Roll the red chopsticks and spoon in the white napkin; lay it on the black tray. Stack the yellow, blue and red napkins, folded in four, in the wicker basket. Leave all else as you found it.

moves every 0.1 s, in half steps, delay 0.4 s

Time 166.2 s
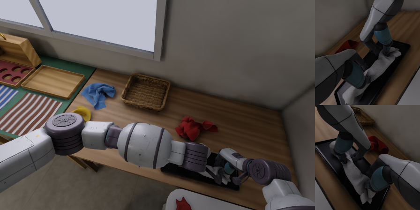C554 R588683293494598480488519597000t521549653i530567655m506564654e580592172 L558685299495598480439481423000t522451651i529431654m506433653e431628311

Rt501497499i500504499m500510500 Lt500507501i500494500m499490501
Rt500481501i500517500m500518501 Lt499520502i501481501m499483501
Rt500473501i500523500m500523501 Lt499526502i500477501m500478501
Ri500522500m500516500 Lt500521501i500480501m500482501
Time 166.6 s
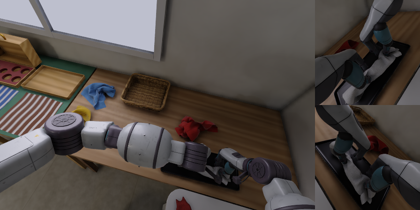C554 R587683292494598480489520597000t521549653i530567655m506564654e580592172 L558685299495598480439481423000t522451651i529431654m506433653e431628311

Ri500513499m500514499 Lt500511500i500490500m500489500
Lm500495500
hold
hold
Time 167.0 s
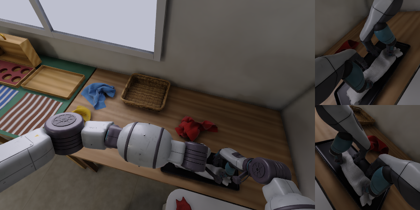C554 R587683293494598480489520597035t521529654i530585655m506583655e580592172 L558685299495598480439481423039t521472653i530412655m506414654e431628311

hold
hold
hold
hold
hold
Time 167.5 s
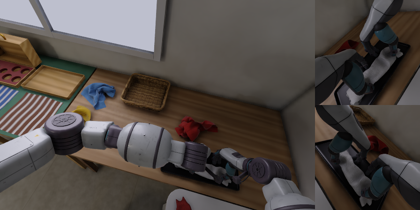C554 R587683292494598480489520597052t521522654i530594654m506594654e580592172 L558685299495598480439481423052t521478653i530406655m506406654e431628311

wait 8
R502478499506500499500t501499499i500502500m500502500 L500476500504500500500t500502500i500498500m500498500
R503454501510500496500t501495499i500505500m500505500 L500450500509500499500t500505500i500495500m500495500
R502438499511502495500t500495500 L498434501511502498500
R500440496512506497500 L494440501511504498500e499466517
R504440488512512497500 L482442504512506497500e483466527
R509444480511516495500 L465446508511510495500e467472534
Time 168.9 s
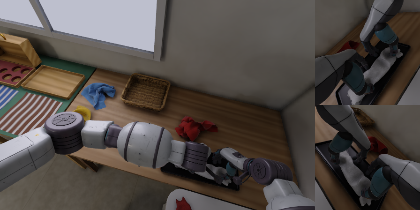C554 R588680293495598482489517598053t521521653i530595654m506595654e580592171 L558682300495598482439483423054t521479653i530405655m506405654e431627311

R510450470511518495500 L447452514511512495500
R513456464511518495500 L433460518510512496500
R515466460510516496500 L429470518508512498500
R516472462508514498500 L433478518508510498500e435488535
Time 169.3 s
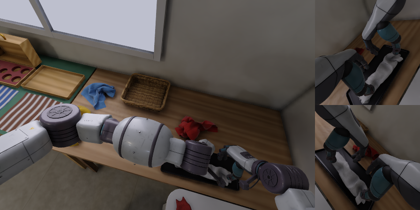C554 R588668291497600491495509599062t521517653i530599654m506599654e580588163 L556669300497600491436491424062t521483653i530401655m506401654e430621315

R511486477504508500500 L458488512504506500500
hold
R501502502500500500500
hold
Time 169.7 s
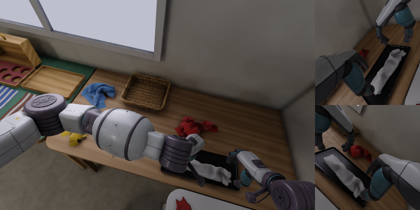C554 R591659284500600499508501600062t521517653i530599654m506599654e579585150 L542661304500600498429499429062t521483653i530401655m506401654e417618323

hold
R477496505500496500500t500504500i500498501m500499501 L471496506t500497500i500502500m500502500
R457494510500494500500t500506500i500495501m500495501 L442492512500498500500t500494500i500505500m500505500
R444494516500492500500t500506500m500495500e502492511 L426492517500496500500e436498523
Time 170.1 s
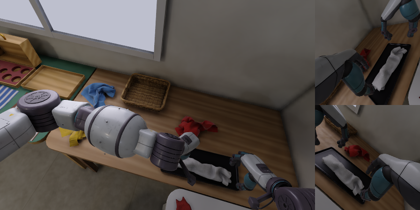C554 R592658282500600500510500599062t521517653i530599654m506599654e578585145 L539660305500600500428500430062t521483653i530401655m506401654e412617326

R442494517500492500500t500502500i500499500m500499500 L426492517t500499500i500501500m500501500e434496522
R442494517500492500500t500506499i499497499m500498499 L426492517501498502500t500496500i500503500m500501500e433496520
R444496516498492501500t500500499i500498500m500499500 L425494516t501500500i500502500m500501500e432498519
R439494516500492500500t500503499i500496499m500497499 L423492517498496501500t500499500m500501500e428496516
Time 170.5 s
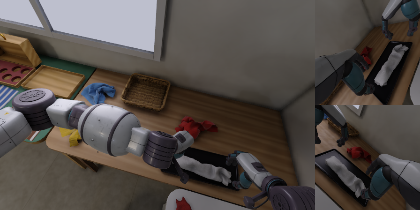C554 R587657284500600500507500600055t521520653i530596655m506596655e578585146 L532659306500600500429500430055t521480653i530404655m506404654e407617328

R436494518500490500500t500498500i500501500m500499500 L420492519498496501500t500495499i500504499m500503499e424494514
R430496520500490500500i500501500 L415492519500496500500t499500500i500501500m500501500e418494513
R427498519498490501500 L411494519t500501500i500499500e415494510
R425498520500490500500 L408494519499496503500e411492508
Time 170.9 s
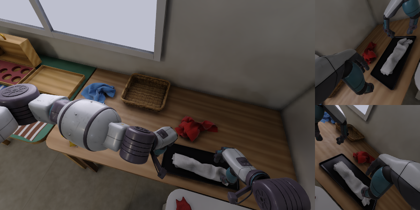C554 R575656287500600500501500600049t521524653i530593655m506594654e579584149 L516658310500600501430500429050t522477653i530407655m506406654e392617332

R422496522501490502500 L407492520t500501500i500499500e406490504
R419500521501490502500 L404496519498496501500e400490498
R418500522498488501500 L400498521498496501500e395490494
R416498524500488500500 L399498522500496500500e392486489
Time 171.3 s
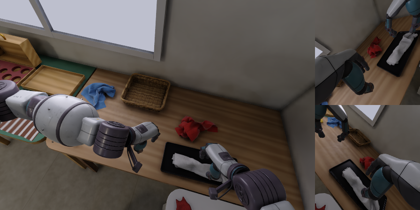C554 R560655291500600500494500600050t521523653i530593655m506593654e580584154 L498656314501600501432501427049t521477653i530408654m506407654e374616335

R414500525500486500500 L399498522501494502500e392484484
R411502524500482500500 L399500522499492503500e393484479
R411502524498480501500 L399500522498490501500e392482473
R410506525498480501500 L399502522498490501500e391480468
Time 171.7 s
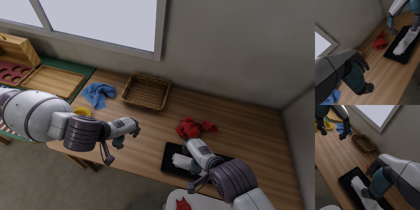C554 R543655296500600500486500599050t521523653i530593655m506593654e580584162 L477655318500600500434500425050t521477653i530407654m506407654e353614335

R410504525501480502500 L400500521500490500500e394474462
R411506524501482502500 L403502522499490503500
R413506523500482500500 L405502521498490501500
R416510524500482500500 L407504520498492501500
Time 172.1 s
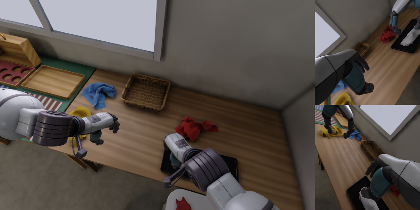C554 R524655301500600500474501596050t521523653i530593655m506593654e581585173 L455655322500600500439500421050t521477653i530407654m506407654e330610330

R418510522500482500500e489510566 L409502521500492500500
R421510520501482502500e484508566 L414502517500492500500
R424510521501482502500e483502567 L417504518500490500500
R426510522500484500500 L422502518500492500500
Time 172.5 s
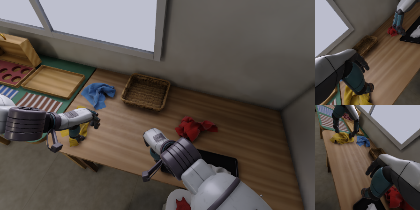C554 R506657306500600500461500592050t521523653i530593655m506593654e579586187 L435655327500600500445500417050t521477653i530407654m506407654e308605321

R426512522500486500500 L423504517500492500500
R428512521500486500500 L425504516498492501500
R432512519501486502500 L428504516498492501500
R433510518501486502500e475506558 L431504517501494502500
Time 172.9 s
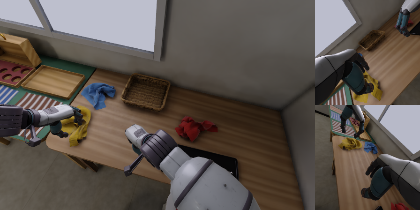C554 R489659311500600500449500586050t521523653i530593655m506593654e576588202 L417656331500600500450500413050t521477653i530407654m506407654e289598309

R437510515500486500500 L436506514501494502500
R460506511 L459504509500496500500
R486504504
hold
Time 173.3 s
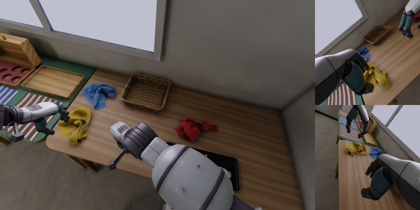C554 R474661315500600500441500580050t521523653i530593655m506593654e571590215 L401656334500600500455500411050t521477653i530407654m506407654e276591297

hold
hold
hold
L497516511500496500500t500497500i500503500m500503500
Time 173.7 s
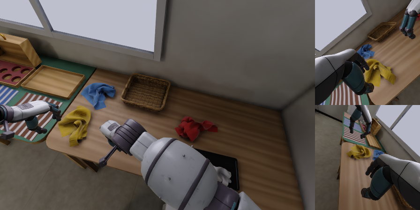C554 R467662317501600500437501577050t521523653i530593655m506593654e568591223 L394657335500600500456500410050t521477653i530407654m506407654e270586289

L499532522500494500500t500498500i500501500m500501500
L502542527500494500500t500494500i500503500m500501500
L502544527500492500500t500498500m500502500
L501550525500490500500i500501500m500501500
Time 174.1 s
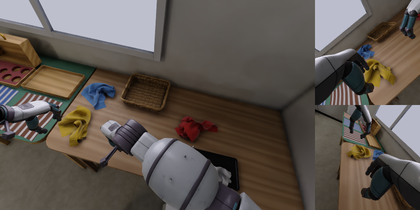C554 R467662317500600500437500577050t521523653i530593655m506593654e568591223 L394657336500600500457500410050t521477653i530407654m506407654e270586290

L499554522500490500500t500496499i500504499m500503499
L501556516500492500500t500501500i500499500m500499500
L501556509502492499500t500497500i500502500m500501500e514516515
L502554503502494499500t500494499i500503500m500502500
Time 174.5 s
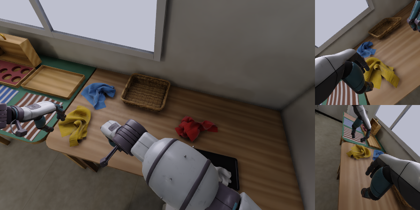C554 R467662317500600500437500577050t521523653i530593655m506593654e568591223 L394666341499600500462499408043t521473653i530410654m506410654e272589292

L499550503t501491498i500506499m500503499
L500548500t500502500i500499500m500499500
L499542498t500506502m500499501
L500524500t499507502
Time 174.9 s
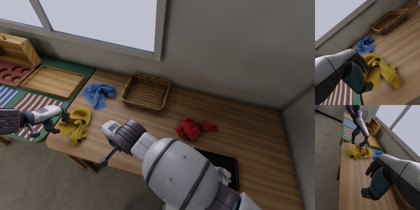C554 R467662317500600500437500577050t521523653i530593655m506593654e568591223 L394678344500600500468500405040t521471653i530411654m506410654e275594296

L500508500
Lt500501500
hold
L500500500
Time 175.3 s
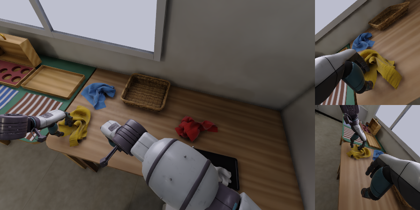C554 R467662317500600500437500577050t521523653i530593655m506593654e568591223 L394687344500600500468500405039t521471653i530412654m506411654e277597297

L500502500
L500506500
L500508500
L500508500
L500508500
hold
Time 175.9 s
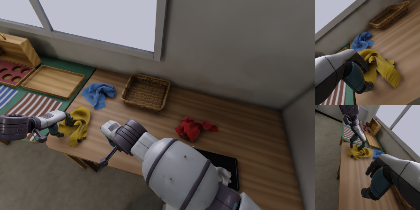C554 R467662317500600500437500577050t521523653i530593655m506593654e568591223 L394688344500600500468500405041t521472653i530412654m506411655e277598298

hold
L500506500
hold
hold
hold
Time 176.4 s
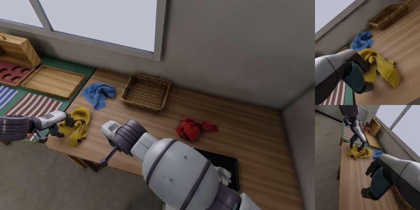C554 R467662317500600500437500577050t521523653i530593655m506593654e568591223 L394689344500600500468500405041t521473653i530412654m506411654e278598298

hold
L500506500498500501500
L500508500
Lt501500500
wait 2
Lt500496500i500502501m500503500
L500506500t500495500i500503500m500505500
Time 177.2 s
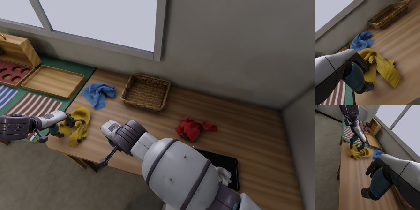C554 R467662317500600500437500577050t521523653i530593655m506593654e568591223 L394689344499600499468499405041t521473653i530412654m506411654e278598298

Lt500495500i500504500
Lt500495500i500505500m500505500
L499508498t500495500m500505500
Lt500495500i500505500m500505500
Lt500496500i500506500m500505500
Lt500495500m500505500
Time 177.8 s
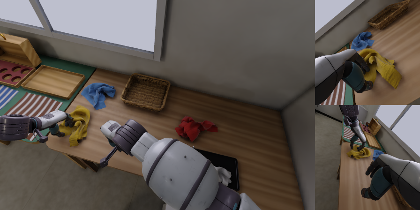C554 R467662317500600500437500577050t521523653i530593655m506593654e568591223 L394689344500600500468499405034t521469653i530414654m506415654e278598298

L498506501t500495500i500506500m500505500
Lt500495500i500506500m500505500
Lt500495500i500506500m500505500
L499508498t500495500i500506500m500505500
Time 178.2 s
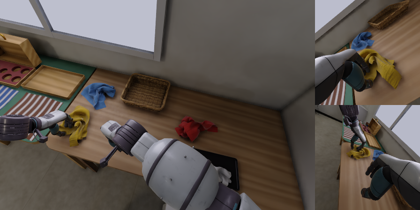C554 R467662317500600500437500577050t521523653i530593655m506593654e568591223 L394689344500600500468499405025t521465653i529418655m506421654e278598298

Lt500495500i500507500m500505500
Lt500495500i500507500m500505500
Lt500495500i500507499m500505500
Lt500494500i500508499m500505500
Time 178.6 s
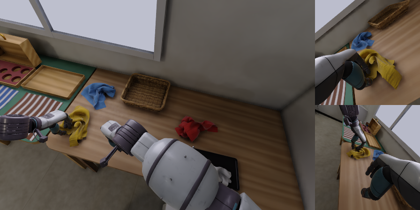C554 R467662317500600500437500577050t521523653i530593655m506593654e568591223 L394688344500600500468499405013t521459654i529424655m506427654e278598298

Lt500494500i500507499m500505500
Lt500499499m500506499
Lt501491497i500507498m500505498
L499508498t501485495i500511496m500506497
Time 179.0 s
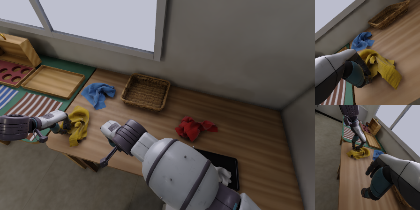C554 R467662317500600500437500577050t521523653i530593655m506593654e568591223 L394688344500600500468500405001t521453654i529431655m506433655e278598298

L499506498t502480494i500513495m501506497
hold
hold
L500508500
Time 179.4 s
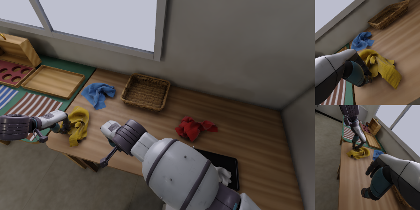C554 R467662317500600500437500577050t521523653i530593655m506593654e568591223 L394688344499600499468499405000t521454654i530434656m506436655e278598298

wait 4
L500506500
hold
hold
L500508500
hold
hold
hold
L500506500
hold
L500508500
hold
hold
L500492500
L500484500499500498500
L500478500
L499474498
